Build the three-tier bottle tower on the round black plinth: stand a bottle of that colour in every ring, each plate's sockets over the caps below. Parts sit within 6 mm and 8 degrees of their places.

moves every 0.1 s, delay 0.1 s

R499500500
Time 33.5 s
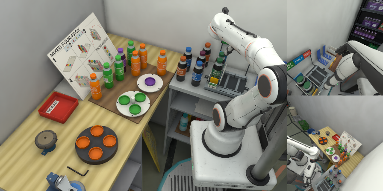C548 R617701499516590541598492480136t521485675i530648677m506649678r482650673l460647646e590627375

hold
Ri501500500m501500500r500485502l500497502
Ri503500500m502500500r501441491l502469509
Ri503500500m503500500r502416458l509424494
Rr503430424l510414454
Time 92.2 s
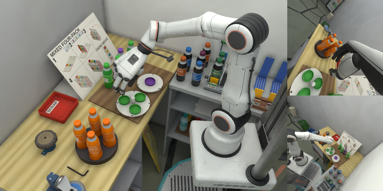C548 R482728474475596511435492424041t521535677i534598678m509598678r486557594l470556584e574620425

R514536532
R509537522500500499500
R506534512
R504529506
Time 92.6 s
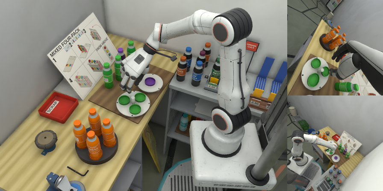C548 R486742485476597509435491424041t521535677i534598678m509598678r486557594l470556584e567624438

R502522501
R501514500
R501508499
R500504499
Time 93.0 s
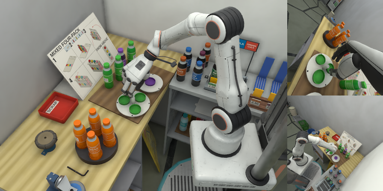C548 R487751486477597510435492424041t521535677i534598678m509598678r486557594l470556584e565626441

R500502499
hold
hold
hold
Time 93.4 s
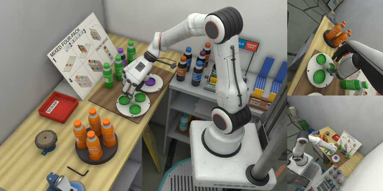C548 R487752485477597510435492424041t521535677i534598678m509598678r486557594l470556584e565626442

R501503502t500504500i500496500m500495500
R501508503t501505499i499498500m500498500r500500499
R500515503t500502500i500499500r500501500
R500520502t500502500i500499500m500499500
R501520500t500507499i500496499m500496499r500501498l500500498
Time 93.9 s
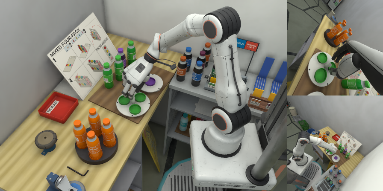C548 R486756487477597510435492424036t521539676i534596678m509596678r486557594l470556584e562628446

R501516500500500500500t500501500i500499500m500499500r499500500l500500501
R501511499t500506498i499497499m500497499r500500498l500500499
R500508499t500496501i500501501m500500501r500499501l500500501
R501504499
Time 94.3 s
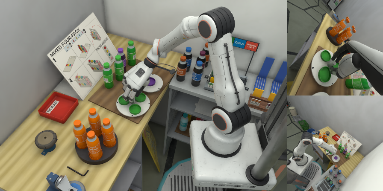C548 R487763487477597510435492424027t522544675i533593677m509593677r486557592l470556584e560630449

Rm500501501
hold
Rt500503500i500496500m500497500
Rt500506500i500494500m500495500
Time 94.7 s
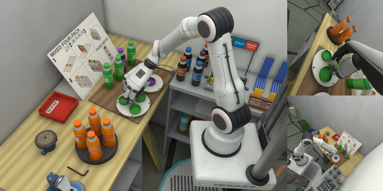C548 R487764487477597510435492424032t521540677i534593678m509593678r486557593l469556584e560630449

Ri500494500m500495500
Rt500505500i500494500m500494500
Rt500505500i500494500m500494500
Rt500505500i500499500m500499500
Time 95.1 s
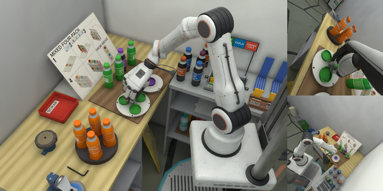C548 R487764487477597510435492424017t522547677i534586679m509586678r486557593l469556584e560630449

Rt500505500
R500500500t500505500
Rt500502499i500497499m500497499
Rt500507497i499493498m500494498r500501498l501500498
Rt501513495i499490497m500492497r500500496l501501496
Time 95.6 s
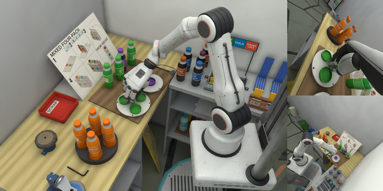C548 R487764487477597510435492424012t522551676i534585678m509585678r486557593l470556584e560630449

Rt501515495m500493497r500500496
R501498499r500500496l501501496
R501494499r500500496l501501497
R500488499r500501496l501501497
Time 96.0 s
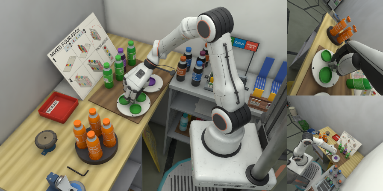C548 R487764487477597510435492424010t522552676i534584678m509584678r486557588l470557579e560630449

R500480500r500501496l500501497
R501476500
R501477500r499501496l500501497
R501485499
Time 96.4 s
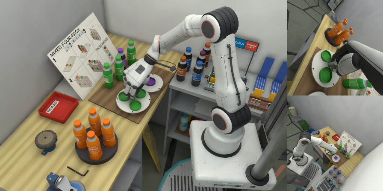C548 R487755487477597510435492424010t522552676i534584678m509584677r486558583l470558575e563627444

R500493499r499501497l500501497
hold
Rr500502498
hold
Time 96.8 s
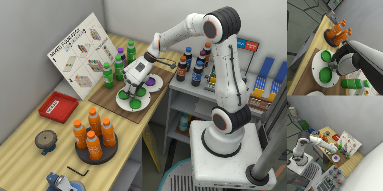C548 R487754487477597510435492424010t522552676i534584678m509584677r486559580l469559573e564627444

hold
hold
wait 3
R500492498
R500484498500501500500
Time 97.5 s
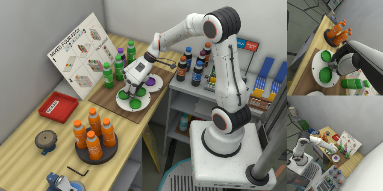C548 R487754487477597510435492424010t522552676i534584678m509584677r486560580l469559572e564627443

R499473497500503500500
R498466495500507500500
R496463491500512500500
R493463488500516500500
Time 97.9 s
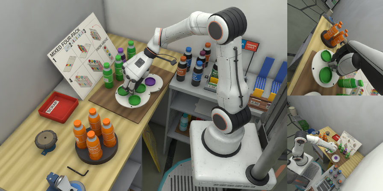C548 R486742485478597512429492430010t522552676i534584678m509584677r486560580l469559572e570623433

R491465485499518501500
R489467483500518501500
R488470479500518501500
R486473477500517501500
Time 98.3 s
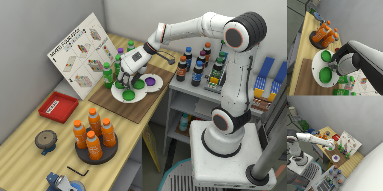C548 R482728479481597517413492451010t522552676i534584678m509584677r486560580l469559572e580619418

R486477477500517501500
R486481478500515500500
R487485479500514500500
R488487481500512501500
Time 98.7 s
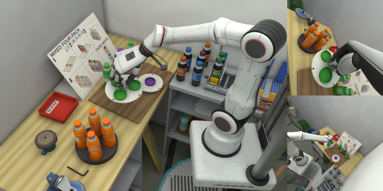C548 R475719470486597520404492473010t522552676i534584678m509584677r486560580l469559572e589619409

R489489482500511501500t502514495i498492497r499501499
R490490484500510501500
R491492485500509501500
R491493486500508501500
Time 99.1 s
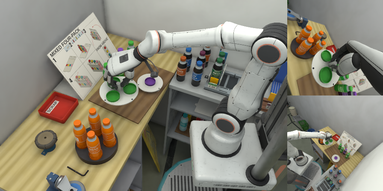C548 R471715462489597523401491490010t522552676i534584678m509584677r485560579l469559572e594620407

R492494487500507501500
R492494488500507501500
R493495488499507501500
R493495488499506500500
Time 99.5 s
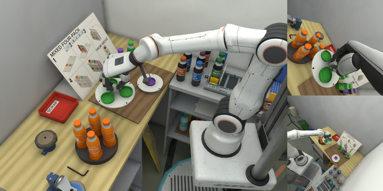C548 R467713457491597524400490501010t522552676i534584678m509584677r485560579l469559572e596620408

R493495488500506500500
R492494488500507501500
R493495488500507501500
R492495487500508500500
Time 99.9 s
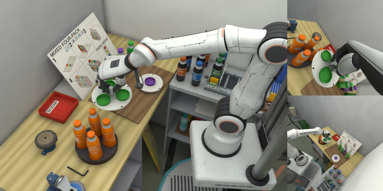C548 R464712452493597524401490511010t522552676i534584678m509584677r485560579l469559572e596620409

R491495486500509500500
R489494484500510500500
R488493481500511500500
R485492478500513500500
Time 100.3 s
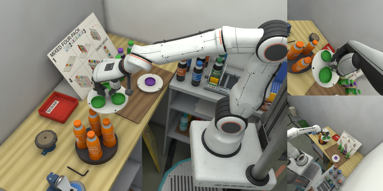C548 R459709444497597525404490527010t522552676i534584678m509584677r485560579l469559572e592619412

R483492475500515501500
R480493472500517501500
R479495469500517500500
R479498469500516500500
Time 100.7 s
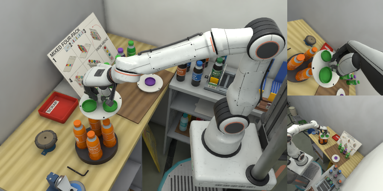C548 R452707434501597524412489547010t522553676i534584678m509584677r485560579l469559572e580619412

R483504473500510500500
R487509479500505500500
R493511488
R498511495
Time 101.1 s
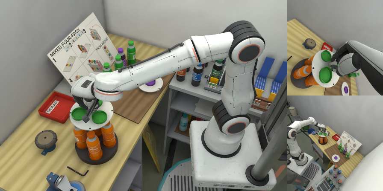C548 R445710423505597524420489559010t522553676i534584678m509584677r485560579l469559572e569620410

R501507500
R501504501
hold
hold
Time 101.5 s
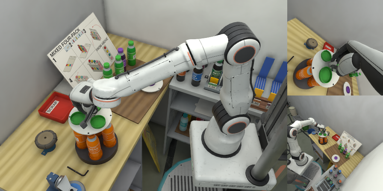C548 R445713422505597524419489558010t522553676i534584678m509584677r485560579l469559572e568620409

hold
hold
hold
R502498501
R502498502
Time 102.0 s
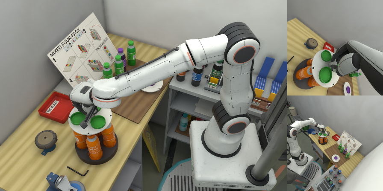C548 R445713422505597524419489558010t522553676i534584678m509584677r485560579l469559572e568620410

hold
hold
hold
R502503499t502513496m499493497
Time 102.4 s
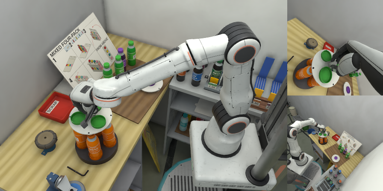C548 R445713423505597524419489558010t522553676i534584678m509584677r485560579l469559572e568620410

R502508497500499500500
R502511498
R501510500501499501500
R501508500
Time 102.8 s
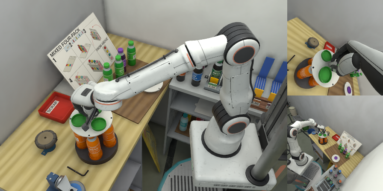C548 R445717422505597524419489557010t523552676i534584678m508583677r485560579l469559572e567621409

R501507500500499500500t501510497i498493498m500496498r500501500
R501503501t500503499i499498499m500499499r500501500
R501500501t500499500i500501500m500501500r500500499
Rt500499500i500501500m500501500r500499500
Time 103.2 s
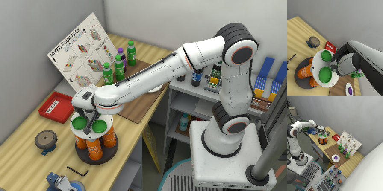C548 R445720422504597525418489556012t522551676i534585678m508584677r486561579l469559572e566621409

Rt500498500i500502500m500502500
Rt500498500i500502500m500502500
Rt500493500i500506500m500506500r500500502l500499502
Rt500493500m500506500r500497504
Ri500503500r500498508l501497507
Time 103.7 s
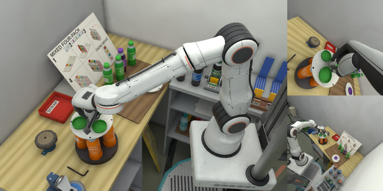C548 R445720422504597525418489557021t522546676i534590678m508588677r486560581l469559573e566621409

Rt499497500r500499506l501499504
Rr500500504l501498507
Rm501500500r500500503l501499506
Rr500500503l501498504
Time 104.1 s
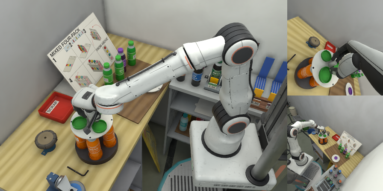C548 R445720422504597525418489556028t521542676i534591678m508591677r486557588l469556581e566621409

Rr500500503l501500502
Rr500500503l500500501
R501498500t500496500i500504500m500504500r500500503
R501493500t500490500i500509500m500509500
R501486501t500489500i500510500m500510500
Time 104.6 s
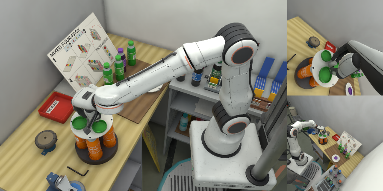C548 R445719422504597525418489556036t521538676i534595678m509595677r486557593l469555584e567621409

R501476502
R501469504
R502467516500497500500
R503471530500494499500
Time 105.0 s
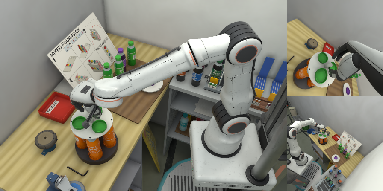C548 R445709423504597525418489556050t521531676i534602678m509602677r486557593l469555584e571620410

R504484543501491499500
R504498549502488499500
R504506551502487499500
R504507552502487499500
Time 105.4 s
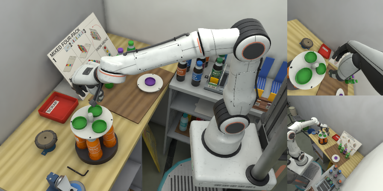C548 R446704442502596527410490543050t521530676i534602678m509602677r486557593l469555584e577619413

R505507548502488499500
R505506544502489500500
R504505540501490500500
R503504536501491500500
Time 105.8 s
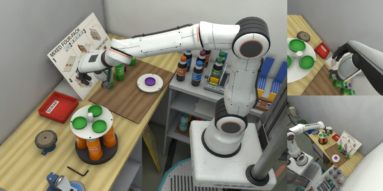C548 R447707462499596529404491525050t521530676i534602678m509602677r486557593l469555584e577619415

R503504531502492500500
R503504528502493500500
R503504527501493500500
R503503527501493499500
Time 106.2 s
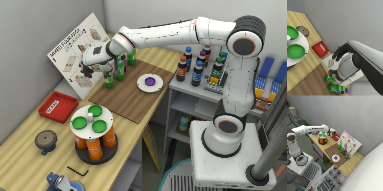C548 R448709475496595530401492514050t521530676i534602678m509602677r486557593l469555584e574620417

R503503527501493499500
R503503527501493500500
R503503529502493500500
R503504530502492499500
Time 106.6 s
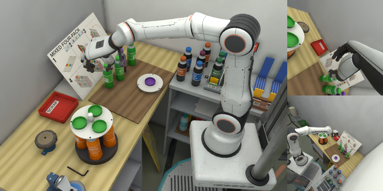C548 R449711487494595531400493503050t521530676i534602678m509602677r486557593l469555584e570620421

R503504532501491499500
R504505536501490499500
R504505540502490499500
R504507543502489499500
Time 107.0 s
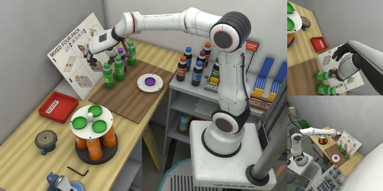C548 R450713502492594532401495489050t521530676i534602678m509602677r486557593l469555584e564623430

R504512542502489499500
R504516536501491500500
R503519525501494500500
R502520513501497500500
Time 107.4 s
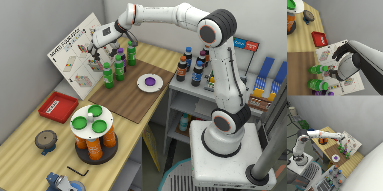C548 R451719519488594532404496474050t521530676i534602678m509602677r486557593l469555584e557628441

R501518504
R501513501
R501507500
R501504499
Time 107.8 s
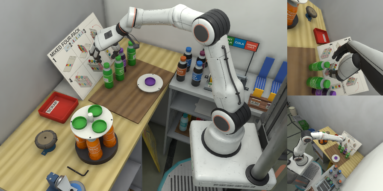C548 R451726521488594532404497472050t521530676i534602678m509602677r486557593l469555584e555630444

R501502499
hold
hold
hold
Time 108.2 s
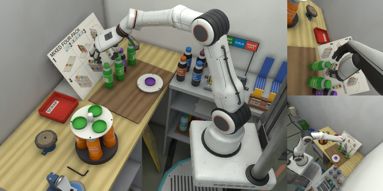C548 R451727521488594532404497472050t521530676i534602678m509602677r486557593l469555584e555630444

hold
hold
R501499498
R501499497
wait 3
R501503499m500501500
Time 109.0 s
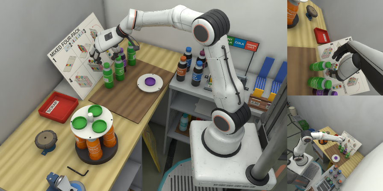C548 R451727521488594532404497472050t521530676i534602678m509602677r486557593l469555584e555630444

R501507498t500506500i499497500m500498500r500500499l501500499
R501514498t500502500i500498500m500498500r500500501l501500500
R501517498t500504500i500498500r500499500
R502518499t501513498i499493499m499493499r500500497l500501498
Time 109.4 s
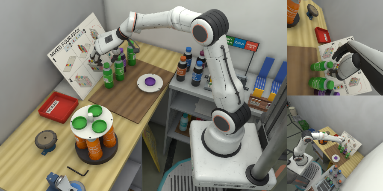C548 R451733521488594532404497472045t521534676i534600678m509600677r486557594l470555584e554631445

R501515499t500501500i500499500m500499500r499500500l500500501
R501510500t500508499i499495499m500495499r500501498l500500499
R501507499t499493502i501503501m500502501r500500502l500500502
R501503499
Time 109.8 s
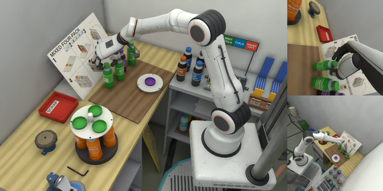C548 R451738521488594532404497472034t522541676i533596677m509596677r486557592l470556584e553632446

Rt500494501
Ri500501500
Rt500505500i500496500m500497500
Rt500511500i500490500m500492500
Rt500512500i500487500m500488500
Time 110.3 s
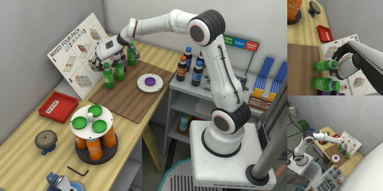C548 R451738520488594532404497472038t521537677i534596678m509597678r486557594l469556585e553632446

Rt500512500i500487500m500488500
Rt500499500i500497500m500501500
Rt501510497i499496498m500497498r500500499l501500498
Rt502521492i498492496m500492495r500500496l501500496
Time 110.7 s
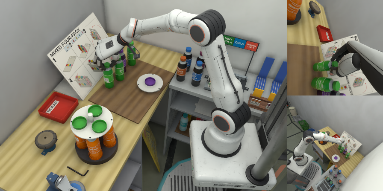C548 R451738520488594532404497472024t521544677i534587679m509590678r486557593l470556585e553632446

Rt503524492i498489496m500489495
R501497499t502518494i498491497m499491496r500500496l501501496
R501493499t501517495r500500496l501501496
R501487499r500500496
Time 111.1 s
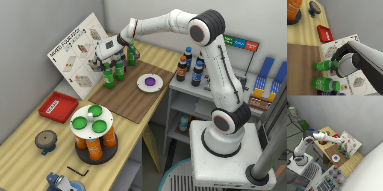C548 R451738520488594532404497472021t522546676i534587678m509590678r486557589l470557580e553632446

R501480499m500491497r500501496l500501497
R501475499t501519494i498490496r500501496l500501497
R501478500t501521493i498489496m500490496r500501496l500501497
R501485499t502524492i498487496m500488495r500501496l500501497
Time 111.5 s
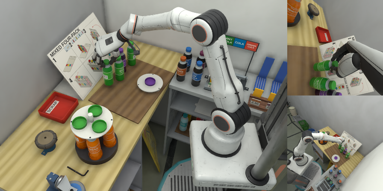C548 R451730520487594533404497472021t522546676i534587678m508590678r486558584l470558576e555630444

R501493499t502525491r499501497l500501497
Rr499502498
hold
hold
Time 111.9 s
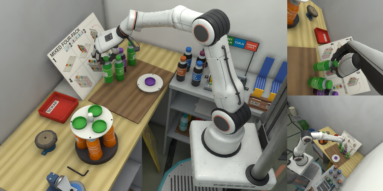C548 R451728520488594532404497472021t522546676i534587678m509590678r486559580l469559572e555630443

R501492499m499487495r500502499
R500484498
R500474494
R499466488500499500500
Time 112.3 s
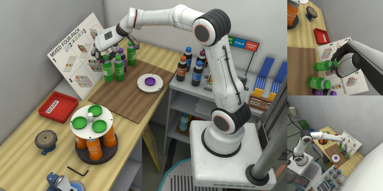C548 R451722520488594532404497472021t522547676i534587678m508590678r486561579l469559572e557628442

R497461478500497500500
R495460469500495500500
R494463460500494500500
R494470455500493500500
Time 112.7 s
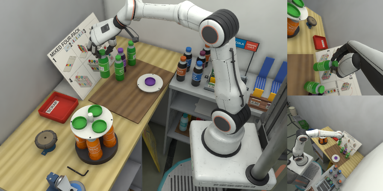C548 R449706507485594532406497466021t522547676i534587678m508590678r486561579l469559572e562624434

R493475453500493500500
R493476453500494500500
R493476452499494500500t501524492
R493476451499493499500
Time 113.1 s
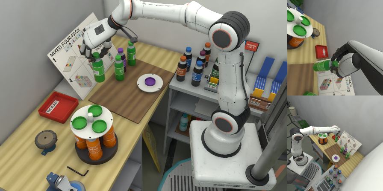C548 R445695484482593531410497456021t522547676i534587678m508590678r486561579l469559572e567621425

R493477452499493499500
R492476451499493500500
R493477453499494500500
R493476453499494500500
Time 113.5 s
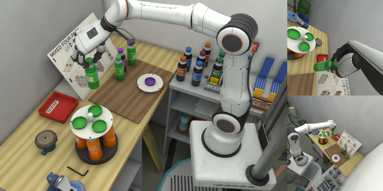C548 R442686466480594529414498449021t522547676i534587678m508590678r486561579l469559572e571620420

R493476452499493500500
R493476452500493500500
R493477453500494500500
R492476451499493501500
